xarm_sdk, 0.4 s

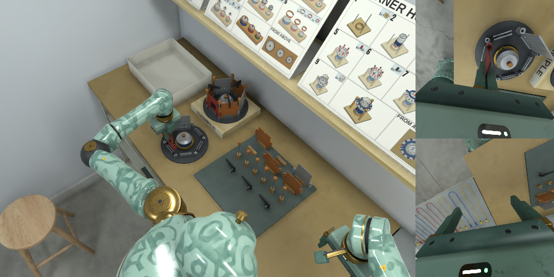R 402 -88 323, 0 0 -100, 0 100 0, 110. L 216 630 114, 0 -1 -100, 98 18 0, 2. Base. Camera 21 -150 1169, 25 53 -81, 90 -45 -1
right.set_servo_cartesian([401.7, -88.5, 323.0, 180.0, -0.3, 180.0])
right.set_gripper_position(850)
left.set_servo_cartesian([215.6, 629.8, 113.9, -179.8, 0.4, 100.5])
left.set_gripper_position(13)
base.move(0.0, 0.0, 0.0)

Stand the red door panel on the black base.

right.set_servo_cartesian([401.8, -88.6, 323.0, 180.0, -0.2, 180.0])
left.set_servo_cartesian([212.9, 631.2, 97.8, -180.0, 0.2, 100.5])
left.set_gripper_position(0)
base.move(0.1, -0.1, 0.0)
